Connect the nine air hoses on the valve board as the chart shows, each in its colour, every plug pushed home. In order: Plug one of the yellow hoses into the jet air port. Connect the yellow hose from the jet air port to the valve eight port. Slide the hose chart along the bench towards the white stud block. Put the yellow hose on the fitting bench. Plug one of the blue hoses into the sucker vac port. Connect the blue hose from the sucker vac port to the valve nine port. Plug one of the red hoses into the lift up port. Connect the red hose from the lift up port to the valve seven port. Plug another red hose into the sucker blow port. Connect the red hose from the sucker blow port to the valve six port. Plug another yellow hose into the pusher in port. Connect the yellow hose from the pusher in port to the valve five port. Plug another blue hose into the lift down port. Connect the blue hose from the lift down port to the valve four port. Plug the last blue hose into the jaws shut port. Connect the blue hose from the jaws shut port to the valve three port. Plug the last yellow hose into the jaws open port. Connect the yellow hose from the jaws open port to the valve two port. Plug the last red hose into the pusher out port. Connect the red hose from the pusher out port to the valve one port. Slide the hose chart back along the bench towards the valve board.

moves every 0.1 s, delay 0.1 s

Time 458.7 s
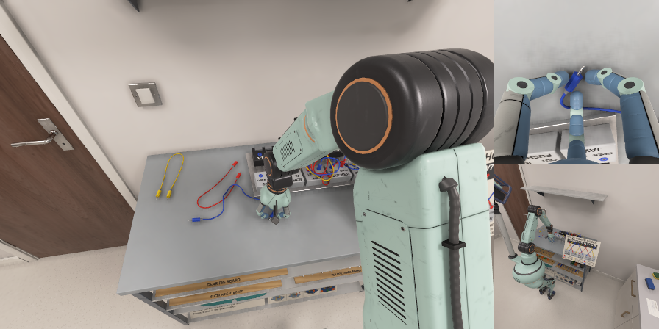C547 R522662342499600500419499558025t500480646i518510646m482510646e538528294

hold
Rt500499501
Rm500501500
Rt500498501
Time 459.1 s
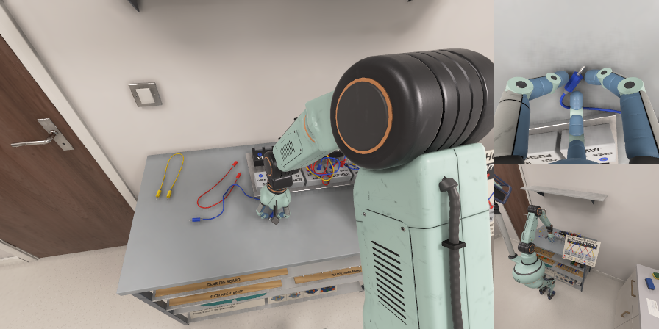C547 R522662342499600500419499558025t500480646i518510646m482510646e538528294

hold
hold
hold
Rm499500501
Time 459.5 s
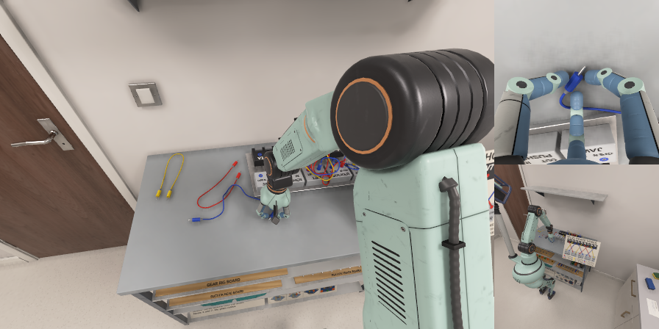C547 R522662342499600500419500558024t500480646i518510646m483510646e538528294

Rt500497502i499501501
hold
Rt500503501i496498500m504498500
Rt500504500i495498500
Rt500505500i495497500m505497500
Rt500505500i496497500m504497500
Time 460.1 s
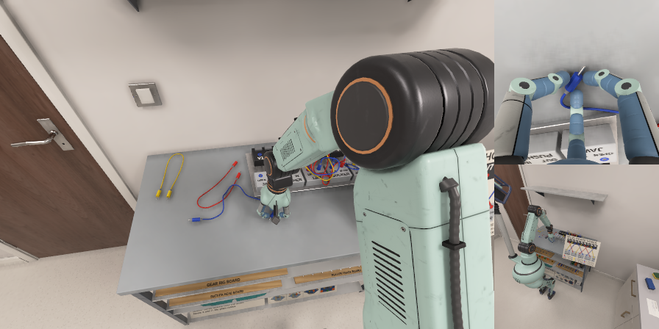C547 R522662342500600500419500558019t500482647i515509647m485509647e538528294

Rt500502499i497498498m503498498
Rt500508496i489494494m510494494
Rt500514492i482490488m517490489
Rt500516491i481488487m516490489
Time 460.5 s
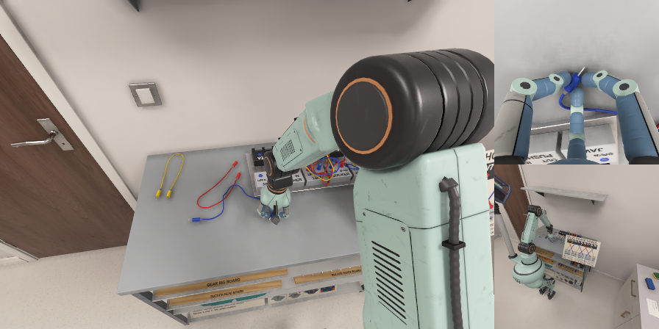C547 R523662342500600500419500558012t500483646i511508646m490507645e538528294

Rt500515493i488489492m511490493
Rt500515493i489490492m512491492
hold
hold
R499496501
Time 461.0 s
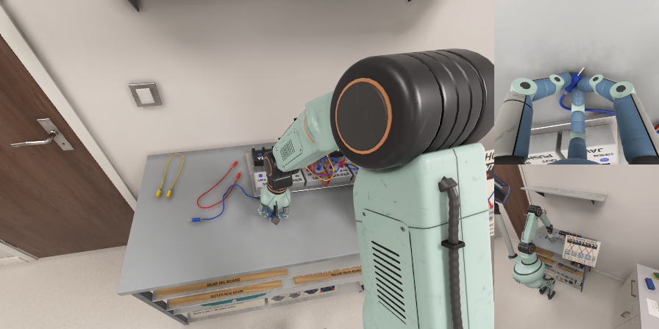C547 R522662342500600500419500558006t500484646i506507643m494506643e538528294

R499487500500501500500
R500468500501506500500
R501451499502512500500
R502445499502514501500
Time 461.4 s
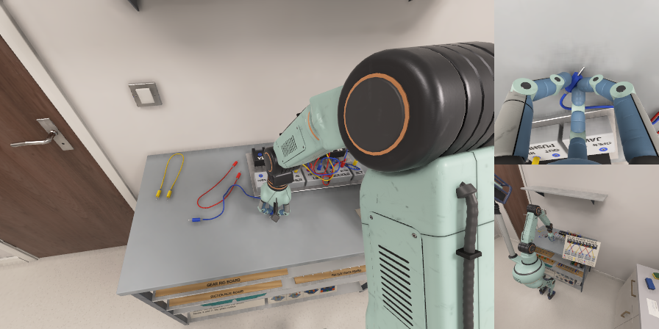C547 R522655342500600501421499561006t500484646i506507643m494506643e539524289

R504445500501515501500
R513448501501515500500
R522456503501515500500
R530476512501515501500
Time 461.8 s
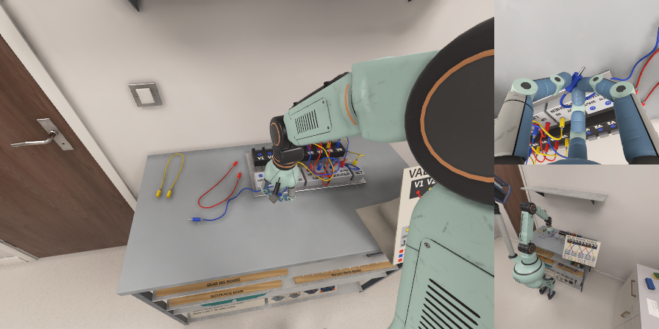C547 R525632342500600504436497577006t500484646i506507643m494506643e544515274

R530497523502515501500
R508511533502514500500
R482518538502514500500
R471527538502515500500
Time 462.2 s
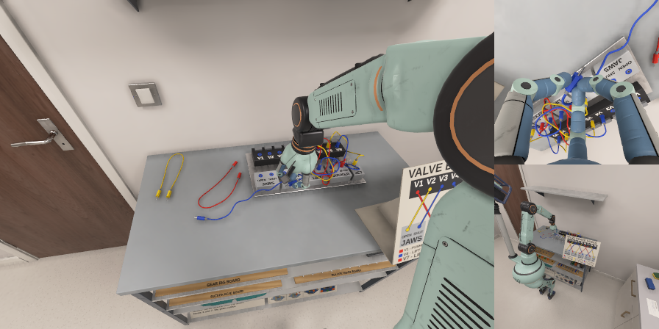C547 R534627351499600506455494589006t500484646i506507643m494506643e546516276

R473535533502515501500
R481544526502514502500
R489546519503513502500
R495531510503508501500
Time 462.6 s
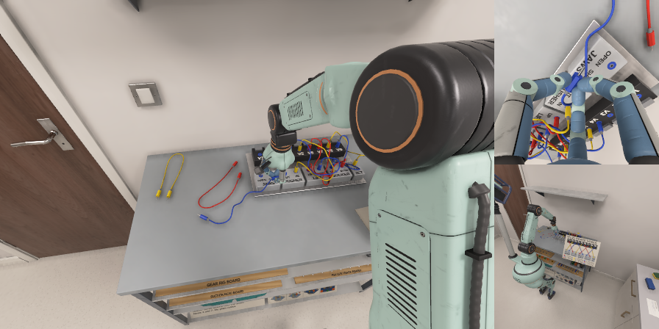C547 R524642365500600508476492597006t500484646i506507643m494506643e541527293

R497511503502503500500
R499501500
hold
R501501497
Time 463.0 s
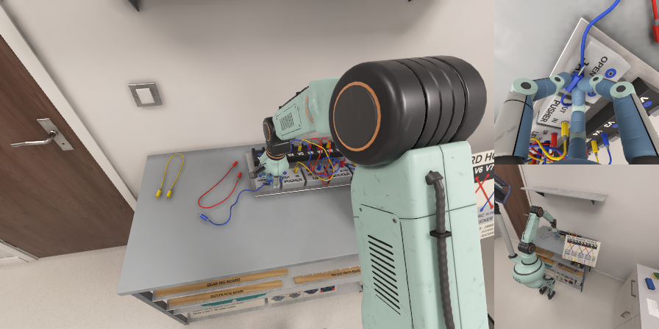C547 R523650368500599511483490598006t500484646i506507643m494506643e539531297

R508503481499498500500
R517505465497496500500
R528510465497496499500
R537514474497496499500
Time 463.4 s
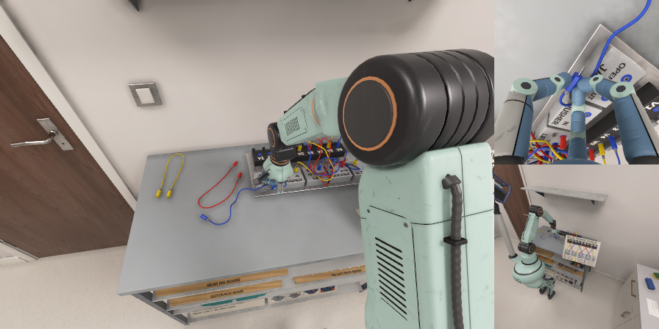C547 R527651360500600509480491598006t500484646i506507643m494506643e541528294

R544515485496496499500
R548513492496496500500
R549511497497496500500
R550508499498496500500
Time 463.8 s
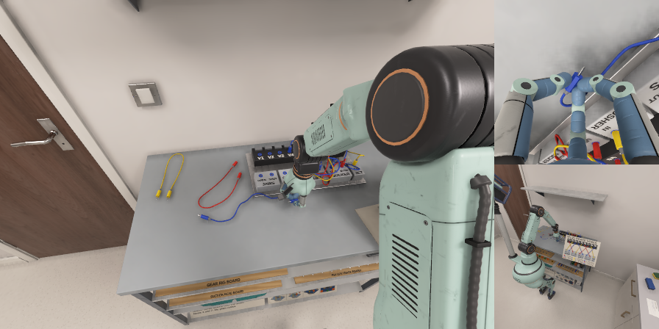C547 R544657352500600504475496597006t500484646i506507643m494506643e548527294

R550507500498496500500
R544506500498497499500
R507503499499500499500
R468501498501502499500
